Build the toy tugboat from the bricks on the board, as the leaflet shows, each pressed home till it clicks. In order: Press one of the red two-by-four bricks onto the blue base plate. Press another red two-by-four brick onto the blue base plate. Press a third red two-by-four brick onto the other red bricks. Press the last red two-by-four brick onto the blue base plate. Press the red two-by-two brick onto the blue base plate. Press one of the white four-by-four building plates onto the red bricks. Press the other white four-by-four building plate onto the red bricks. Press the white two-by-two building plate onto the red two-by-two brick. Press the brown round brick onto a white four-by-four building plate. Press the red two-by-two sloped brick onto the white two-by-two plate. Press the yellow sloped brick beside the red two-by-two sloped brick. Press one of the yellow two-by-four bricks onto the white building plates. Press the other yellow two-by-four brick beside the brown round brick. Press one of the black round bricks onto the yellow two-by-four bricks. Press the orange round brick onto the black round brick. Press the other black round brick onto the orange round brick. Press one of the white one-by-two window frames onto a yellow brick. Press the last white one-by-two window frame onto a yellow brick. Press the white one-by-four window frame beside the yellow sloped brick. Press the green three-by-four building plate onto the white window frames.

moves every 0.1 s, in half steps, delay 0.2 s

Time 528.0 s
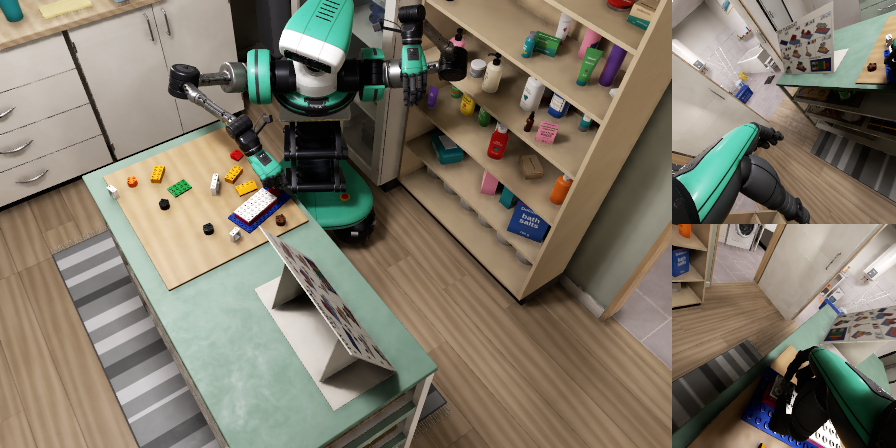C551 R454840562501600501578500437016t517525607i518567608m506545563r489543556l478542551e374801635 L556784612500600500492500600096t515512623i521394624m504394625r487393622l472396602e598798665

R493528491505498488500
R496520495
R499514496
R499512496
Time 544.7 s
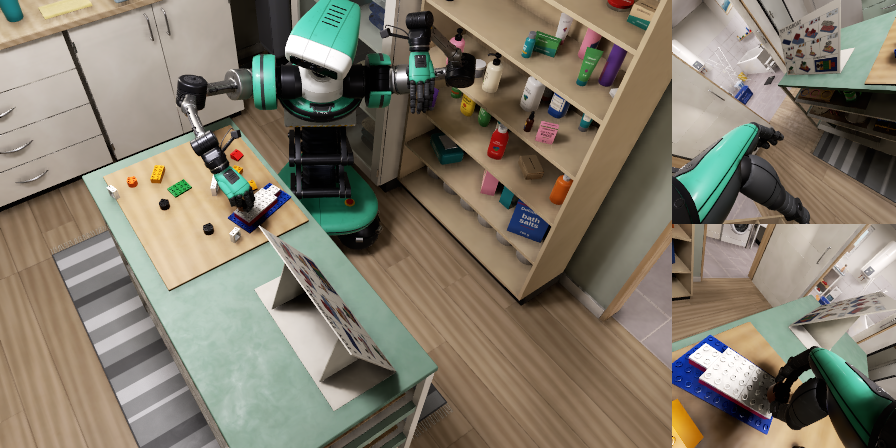C551 R433833537500600501578500437024t515525625i524563626m506564625r490543556l478542551e382804623 L561785604500600500493500600096t515512623i521394624m504394625r487393622l472396602e604798656

R503530495
R501520496
R499512496
hold
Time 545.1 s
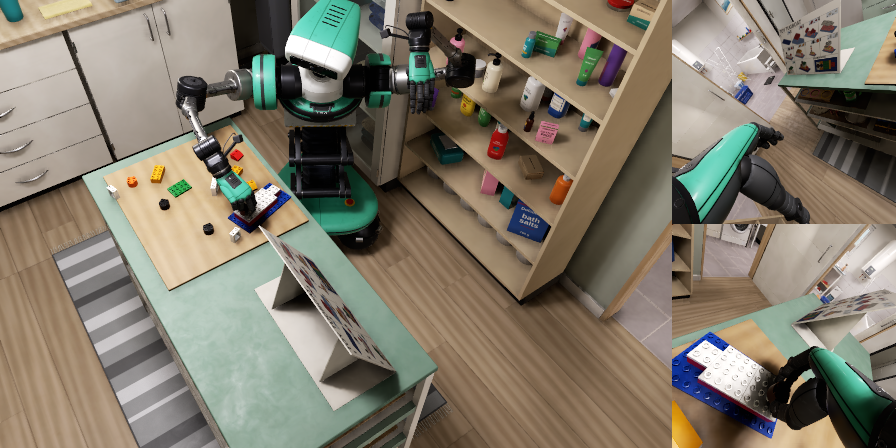C551 R434837536500600501578501437024t515525625i524563626m506564625r490543556l478542551e382805623 L561785603500600500493500600096t515512623i521394624m504394625r487393622l472396602e604798656

hold
hold
hold
R496506493
R497506490
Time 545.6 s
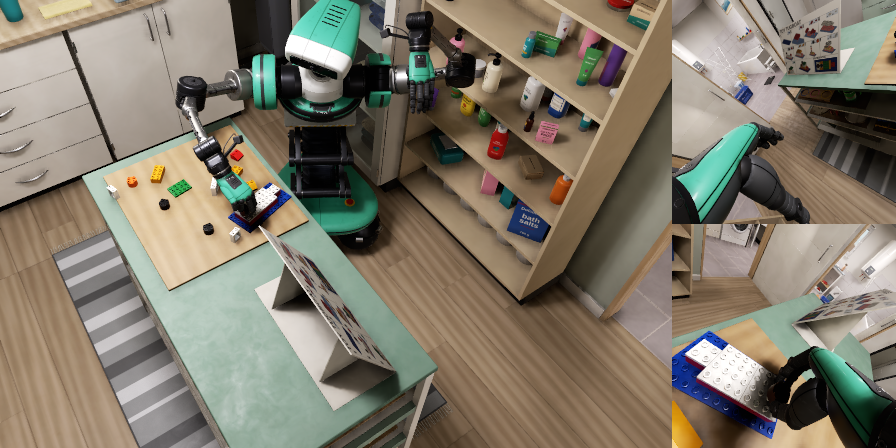C551 R434838536500600501578500437024t515525625i524563626m506564625r490543556l478542551e382805623 L561785604500600500493500600096t515512623i521394624m504394625r487393622l472396602e604798656

R498506492
R499508496
R498508499
R495510497
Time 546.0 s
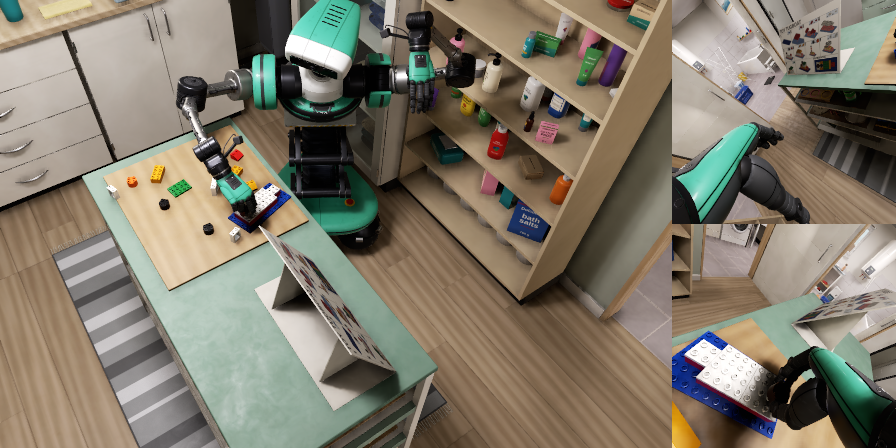C551 R434838536500600501578500437024t515525625i524563626m506564625r490543556l478542551e382805623 L561785604500600500493500600096t515512623i521394624m504394625r487393622l472396602e604798656

R496514495
R496520493
R496524493
R496526493
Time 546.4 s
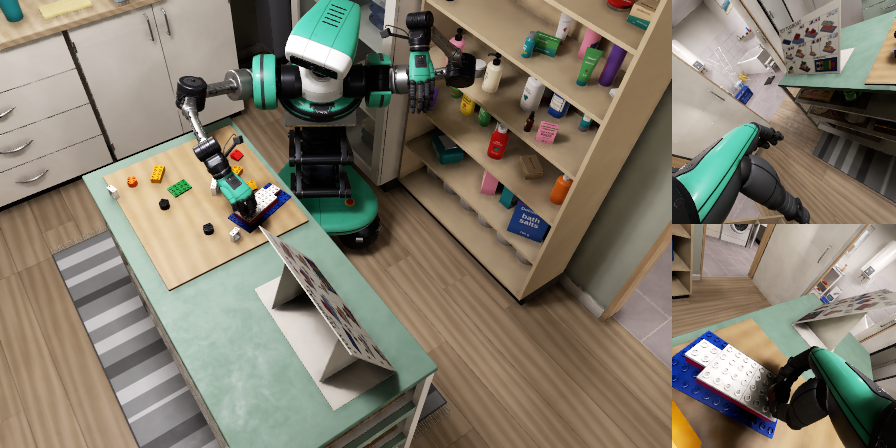C551 R434838536500600500578500437024t515525625i524563626m506564625r490543556l478542551e382805623 L561784604500600500493500600096t515512623i521394624m504394625r487393622l472396602e604798656

hold
hold
hold
hold
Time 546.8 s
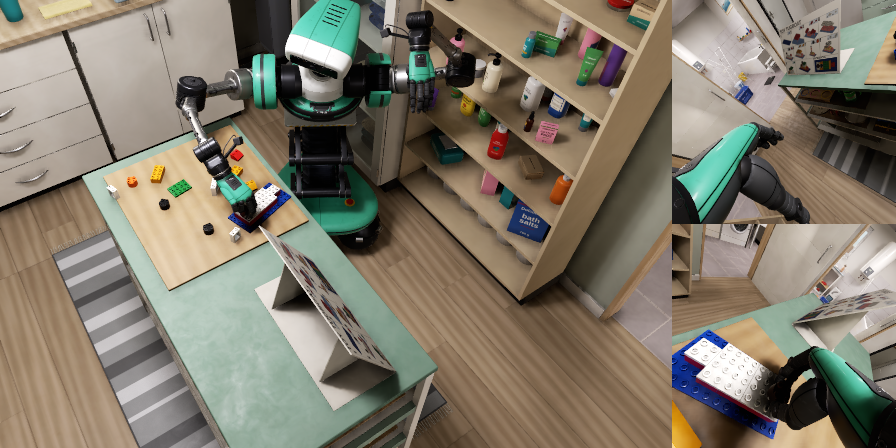C551 R434839536501600500578500437024t515525625i524563626m506564625r490543556l478542551e381806623 L561784604500600500493501600096t515512623i521394624m504394625r487393622l472396602e604798656

hold
R496512493t500513497i499494498m500495498
R496502493t501500500i500499500m500499500
R496502493t500499500i500501500m500501500
R496502495t500499500i500502500m500501500
R497498497t500499500i500502500m500502500
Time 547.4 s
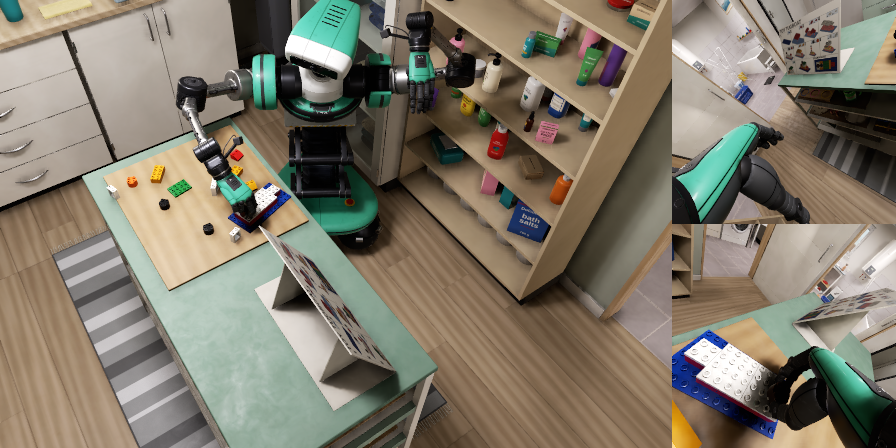C551 R434839536500600501578501437025t516524625i524564626m506565625r490543556l478542551e382805623 L561785604500600500493500600096t515512623i521394624m504394625r487393622l472396602e604798656

R499494496t500498500i500503500m500503500
R498478494t499493500i500510500m500509500r500499504l500498503
R498464494t499489499i500515499m500514500l500499503
R499460496t500487499i500517499m500516500r500498507l500499503
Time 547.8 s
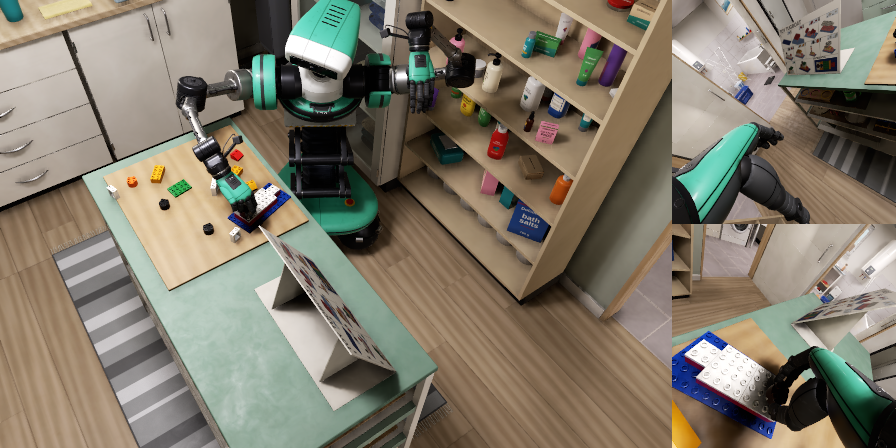C551 R434837536500600501578501437031t516521625i524567626m506568625r490543556l478542551e382805623 L561784604501600500493500600096t515512623i521394624m504394625r487393622l472396602e604798656

R499466496t500492500r500500504l501498504e511478501
R499484496t500496500r500501503e506486500
Rr500500502l501499503
Rr500500502
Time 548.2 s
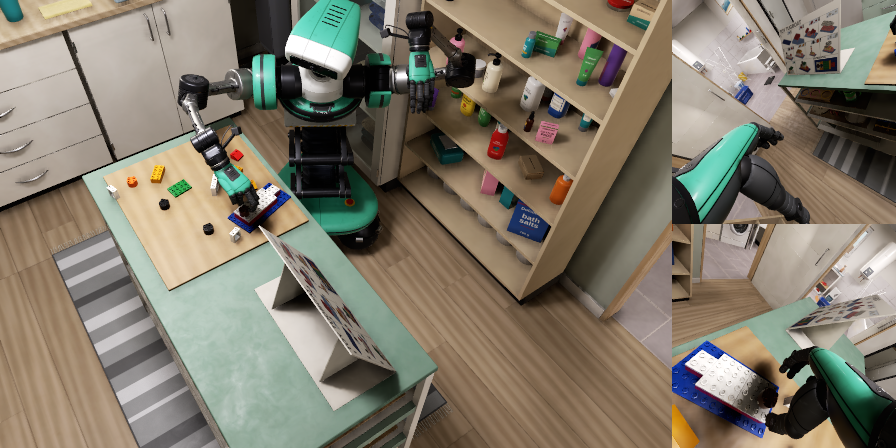C551 R434829536500600501578500437061t515509624i524585625m506585625r490541562l478539556e384802622 L561784604500600500493500600096t515512623i521394624m504394625r487393622l472396602e604798656

Rl501500502
R498502494r500499501
Rr500499501l500500502
Rt500499500i499501501m500499500
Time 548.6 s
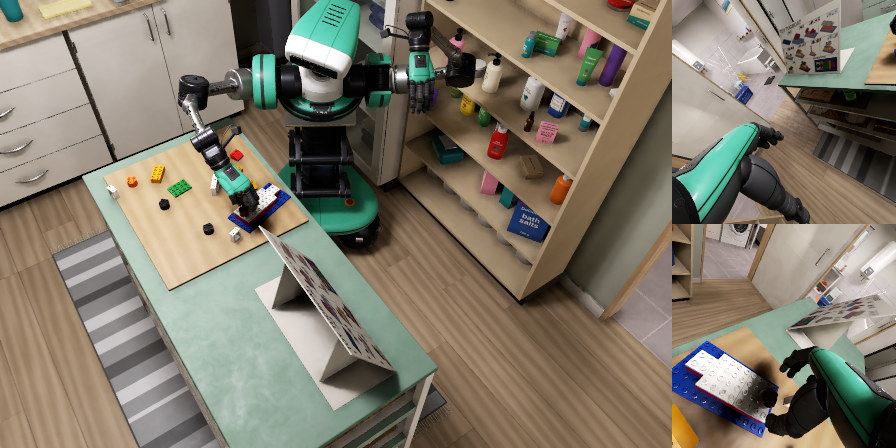C551 R434829536500600501578501437062t515508624i524586625m506585625r490542565l479539558e384802622 L561785604500600500493500600096t515512623i521394624m504394625r487393622l472396602e604798656

Rt500495501i497506502m500489498
Rt500488501i495513501m499467479
Rt500483499i494515498m500462461
Rt501485498i494513497m501473456r500500501
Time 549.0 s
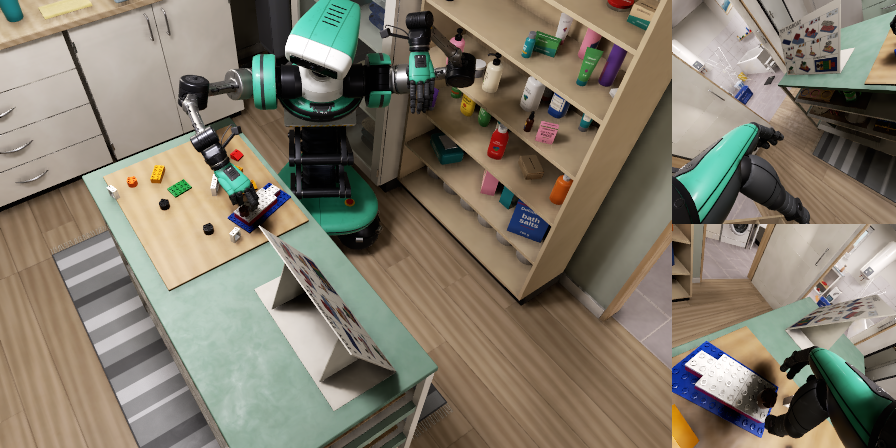C551 R434829536500600501578500437064t515505625i522590626m506578624r490541565l478539560e384802622 L561784604500600500493500600096t515512623i521394624m504394625r487393622l472396602e604797656

Rt500491498m501490471
Rt500496499i498503499
Rm500500496
Rm500500498
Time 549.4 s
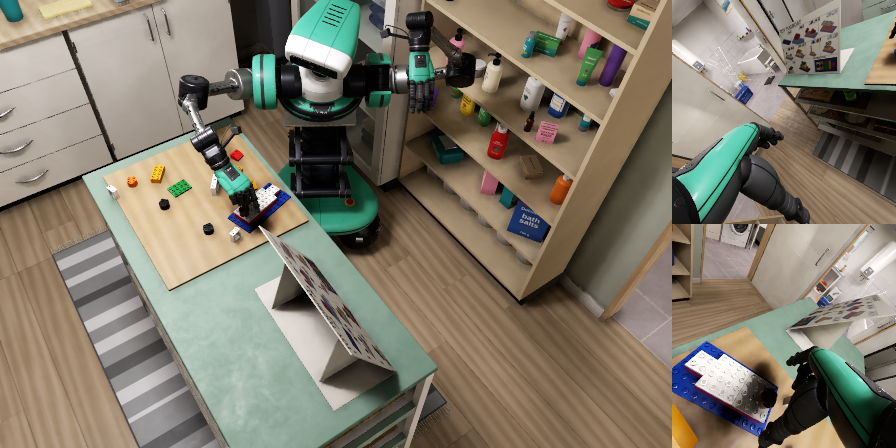C551 R434829536500600501578500437072t515488623i516606624m506544577r490541566l478539560e384802622 L561785604500600500493500600096t515512623i521394624m504394625r487393622l472396602e604797656

B497498500
B488493500
B475486500
R493498504 B463479500
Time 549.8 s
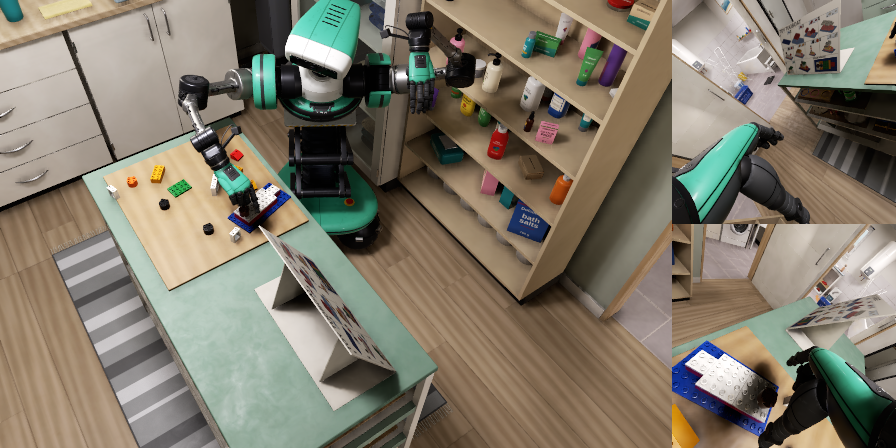C551 R434829536500600501578501437072t515488623i515605624m506544574r490541566l478539560e384802623 L561785604500600500493500600096t515512623i521394624m504394625r487393622l472396602e603797657

B455475500
B452473500
B454473500
B459476500
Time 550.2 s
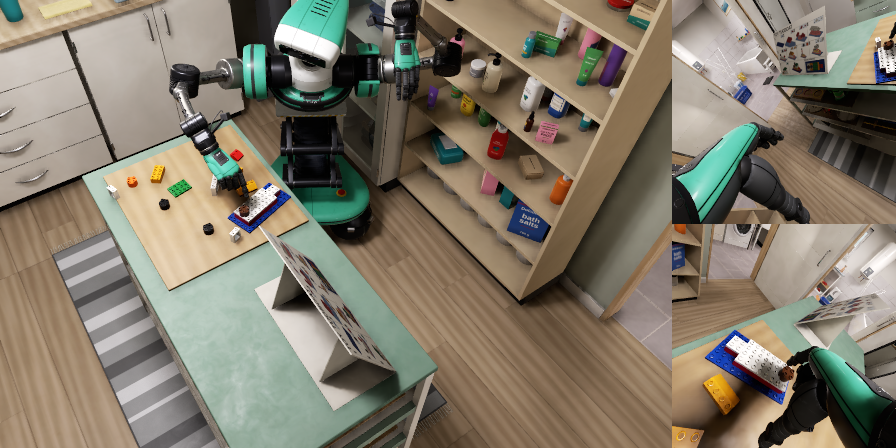C551 R423828553500600501578500437072t515488623i515605624m506544574r490541566l478539560e374802637 L550784621501600500493501600096t515512623i521394624m504394625r487393622l472396602e594797671

B467482500
B479488500
hold
hold
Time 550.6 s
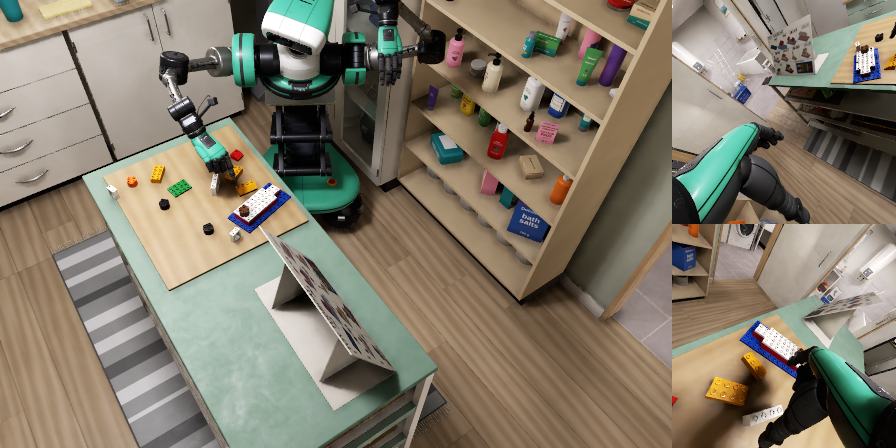C551 R412828569500600501578500437072t515488623i515605624m506544574r490541566l478539560e363802654 L539784637501600499493501600096t515512623i521394624m504394625r487393622l472396602e583798688

hold
hold
hold
hold
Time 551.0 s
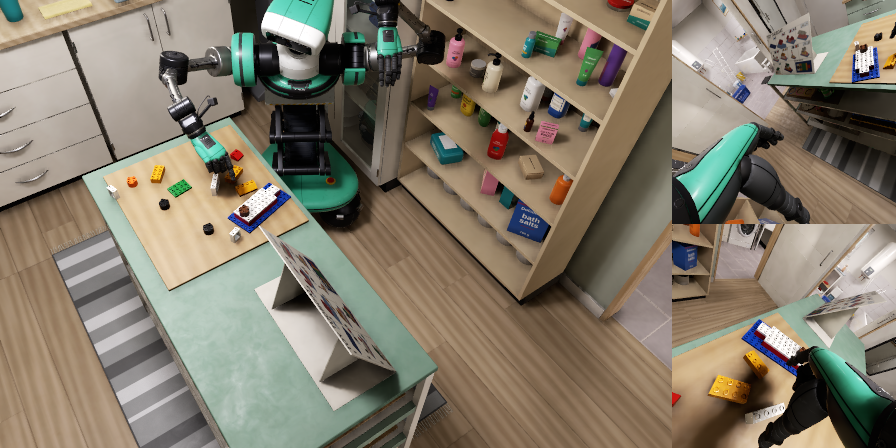C551 R412829568500600501578501437072t515488623i515605624m506544574r490541566l478539560e362803655 L539785636500600500493500600096t515512623i521394624m504394625r487393622l472396602e582798690

hold
hold
hold
hold
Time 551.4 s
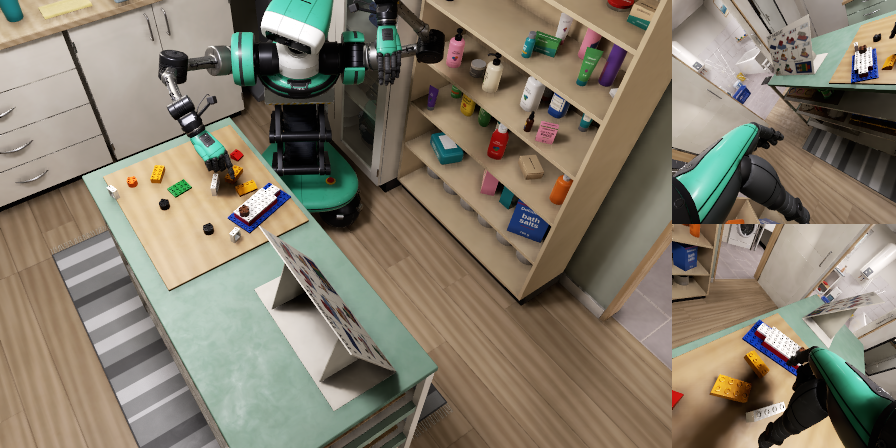C551 R412829569500600501578501437072t515488623i515605624m506544574r490541566l478539560e362802656 L539785637500600500493500600096t515512623i521394624m504394625r487393622l472396602e581798690

R497504497 L496502499
hold
hold
R503506518500524500500t500503501i500491502
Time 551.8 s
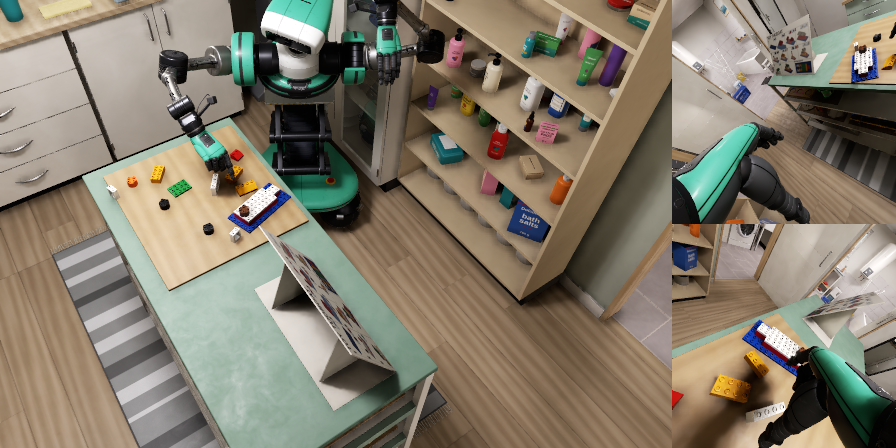C551 R412829569500600501578500437072t515488623i515605624m506544574r490541566l478539560e362802656 L539785637500600500493500600096t515512623i521394624m504394625r487393622l472396602e582798690

R507508540500550500500t500509502i500486502
R506506552500562500500t500511501i500484501 L498500499
R509508556500564500500t500511501i500488500
R511510555500566500500t500510500i500496500
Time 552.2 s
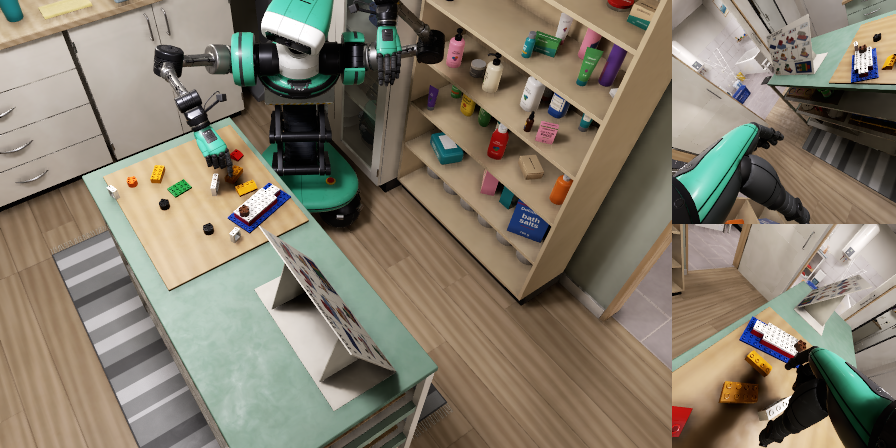C551 R413830575500600501561501420061t515493625i515594626m506544574r490541566l478539560e357801661 L539785637500600500493500600096t515512623i521394624m504394625r487393622l472396602e582798690

R510510553500566500500t500504500i500499500e496472530
R510510553500566500500t500505500i500493500m500500499r500500499l501500499
R511510555502566499500t500500499i500498500m501500500r500499500l501500500
R511508555502566501500t500503500m500500501
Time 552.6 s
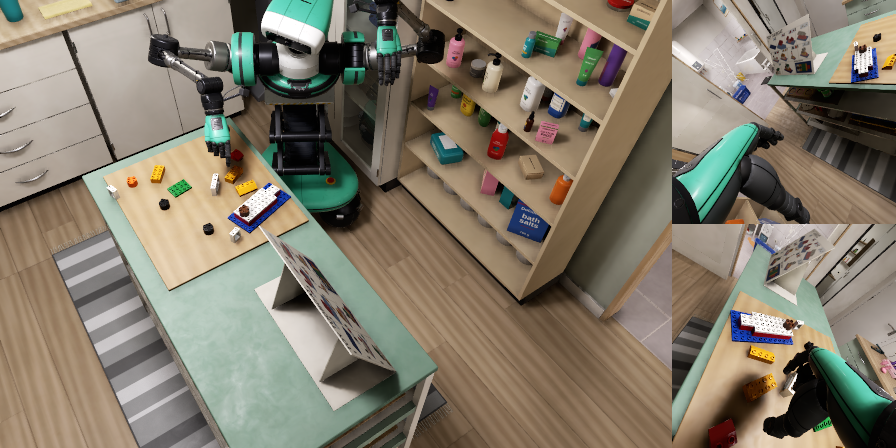C551 R415831586500600500522500402047t515504625i515587626m506544574r490541566l478539560e351798672 L539785637500600500493500600096t515512623i521394624m504394625r487393622l472396602e582798690

R510510553502566501500t500501500i500502500m500500501
R509516549502564501500t500508500i500492499m500500499r500500499l500500499
R507524542502558501500t500501500i500501500m500500499r500501500l499500500
R504534528502536501500t500505500i500497500l500500499
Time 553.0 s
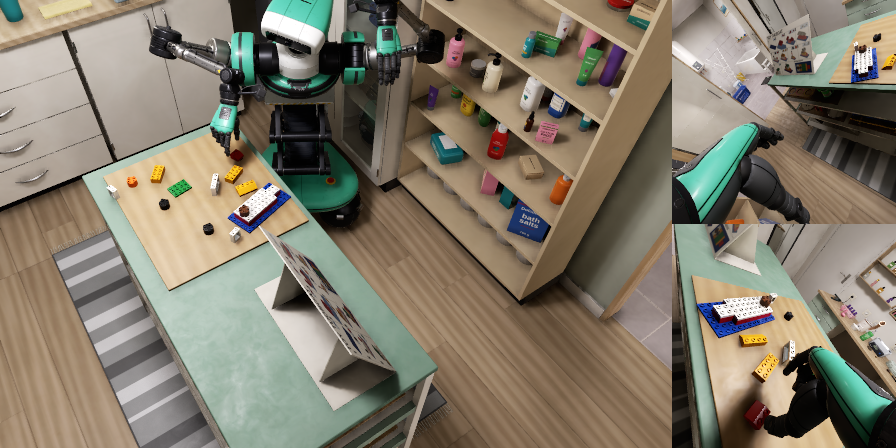C551 R419832600501600499468499405043t515506625i515584626m506544575r490540566l479539560e354791674 L539785637500600500493500600096t515512623i521394624m504394625r487393622l472396602e582798690

R502536514t500499500i500505500l500500501
R499526504l501500500
hold
hold
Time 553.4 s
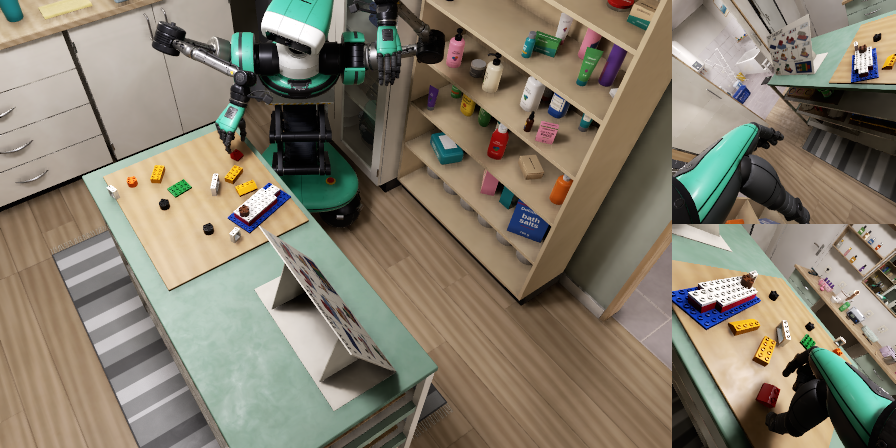C551 R420838606500600499448500415038t515510625i515583625m506544574r490541566l479539560e358787673 L539785637500600500493500600096t515512623i521394624m504394625r487393622l472396602e582798690

hold
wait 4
R497504497500502500500
R495504497e515486494
hold
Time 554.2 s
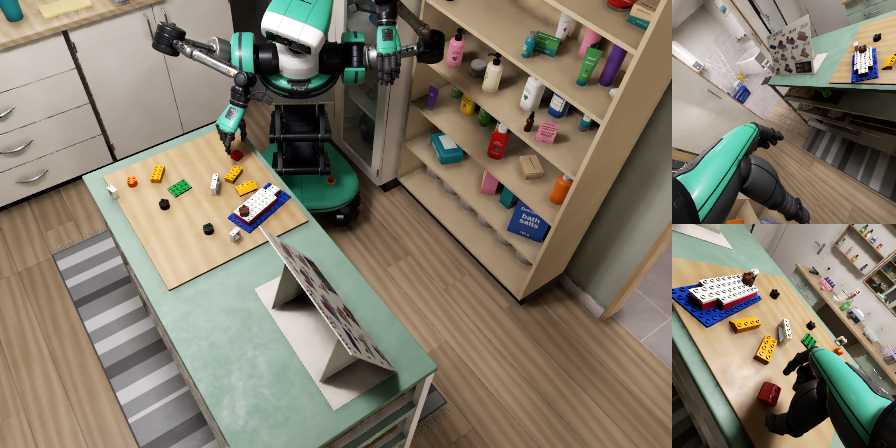C551 R420839606500600500448500414040t515509625i515585625m506544574r490541566l479539559e358787673 L539785637500600500493500600096t515512623i521394624m504394625r487393622l472396602e582798690

hold
hold
R498520494500498500500t500502500i500497500
R497536490500496500500t500505500i500494500
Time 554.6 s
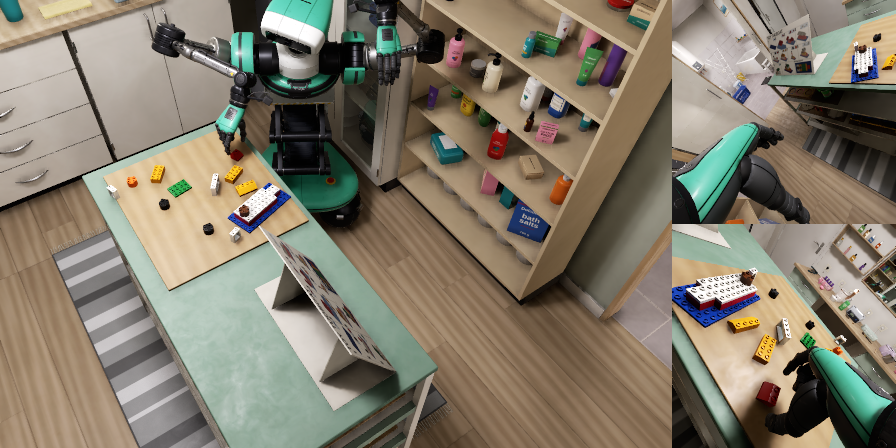C551 R419839606500600500447500415040t515509625i515585625m506544574r490541566l479539559e357788672 L539785637500600500493500600096t515512623i521394624m504394625r487393622l472396602e582798690

R497540490
R496534495t500504500i500495500
R497520497t500503500i500495500
Rt500503500i500495500
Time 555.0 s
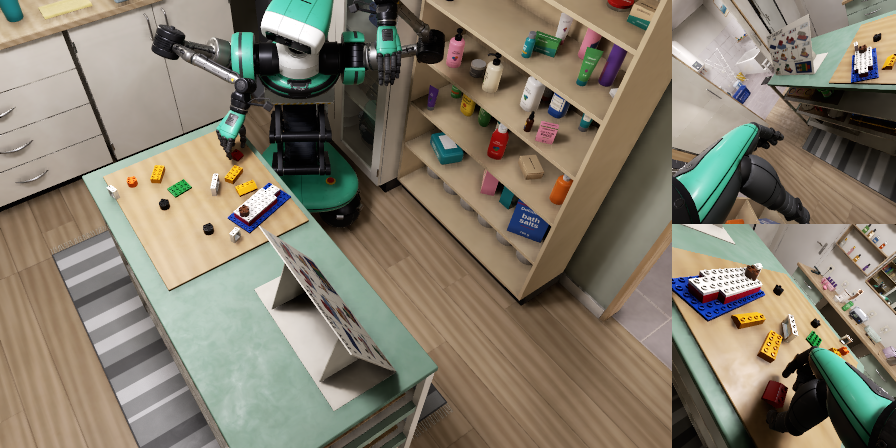C551 R420845605500600500449500414034t515513625i515580625m506544574r490541566l479539559e357789671 L539785637500600500493500600096t515512623i521394624m504394625r487393622l472396602e582798690

Rt500503500i500496500
Rt500504500i500496500
Rt500504500i500496500
Rt500505500i500496500m500500501
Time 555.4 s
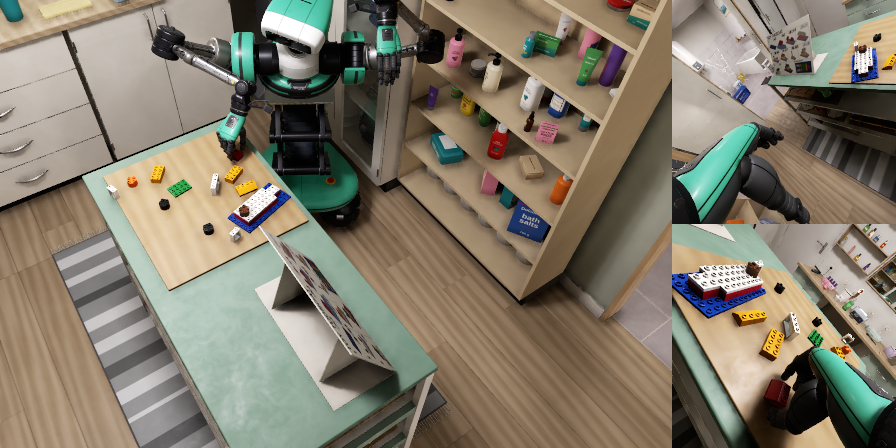C551 R419847605500600500449500414027t515516625i515574625m506544574r490541566l479539559e357789671 L539785637500600500493500600096t515512623i521394624m504394625r487393622l472396602e582798690

Rt500505500i500496500
Rt500505500i500496500
Rt500505500i500496500
Rt500505500i500496500
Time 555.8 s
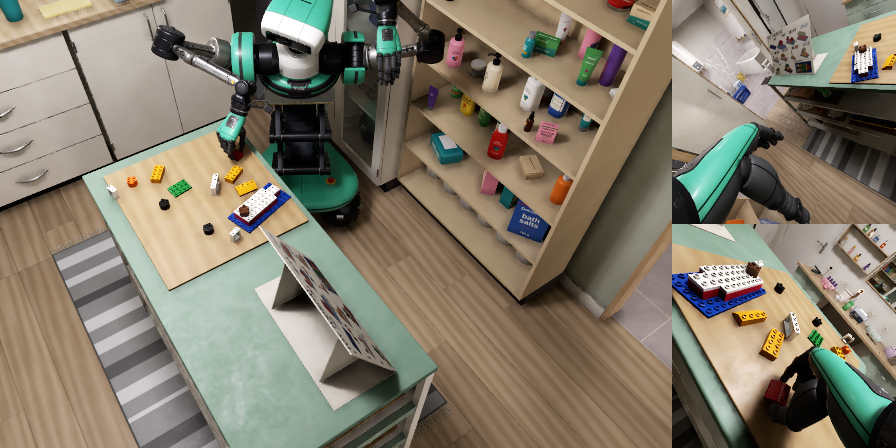C551 R419847605500600500449500414020t515522625i516569625m506543574r490541566l479539559e357789671 L539785637500600500493500600096t515512623i521394624m504394625r487393622l472396602e582798690

Rt500505499i500496499
Rt501516495i502484495m500500497r500500498l500501498
Rt503527491i504474490r500500497l500500497
Rt503530489i505471488m500500497
Rt503530489i504471488m500500497r500500497l501500498
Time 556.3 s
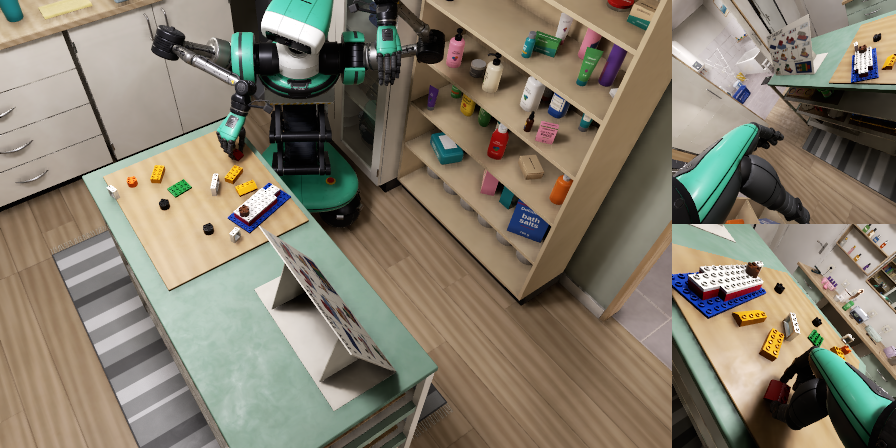C551 R419846605500600500449500414015t515526624i516567625m506544573r490541565l479539558e357789671 L539785637500600500493500600096t515512623i521394624m504394625r487393622l472396602e582798690

Rm500500497r500500497l501501498
Rm500500497l501501498
Rm500500497r500500497l500500498
Rt506528490i498470487m500500497l500500498
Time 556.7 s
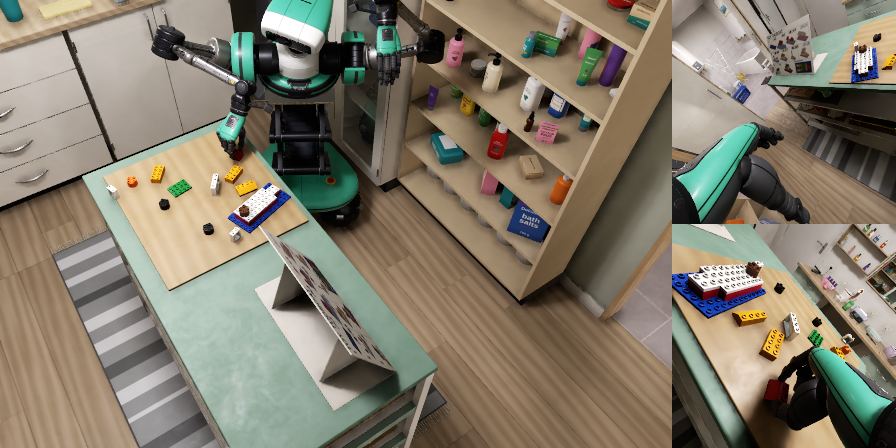C551 R419846605500600500449500414013t514527624i521567625m506544569r490541562l479540555e357789671 L539785637500600500493500600096t515512623i521394624m504394625r487393622l472396602e582798690

R497500497
R497480497t509528490m500500497r500501497l500501498
R499456496
R499436498t509529489m500501498
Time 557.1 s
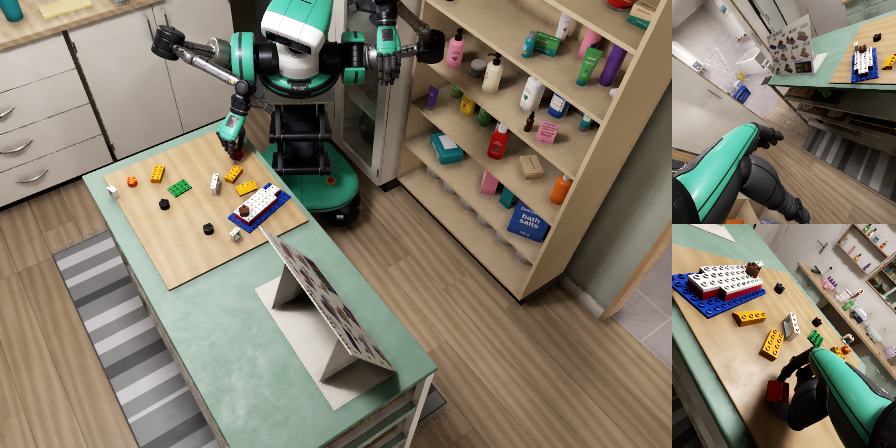C551 R419846605500600500449500414013t512527624i520566625m506544566r490540559l479540553e357789671 L539785637500600500493500600096t515512623i521394624m504394625r487393622l472396602e582798690

R499426498
R498438499t507529489m500501499r500501499l500501499
R497458497
R497480497e518482497
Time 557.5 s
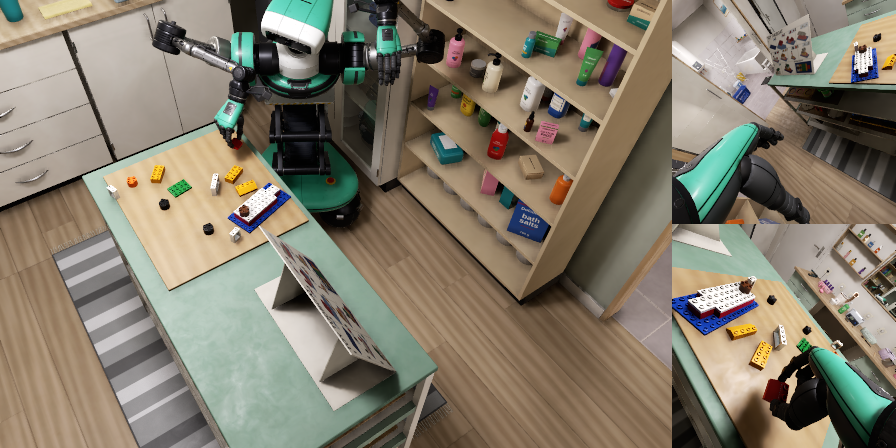C551 R420831605500600500449499414014t517527624i520566625m506544564r490541557l479541552e358786673 L539785637500600500493500600096t515512623i521394624m504394625r487393622l472396602e582798690

Re517486495
hold
hold
hold
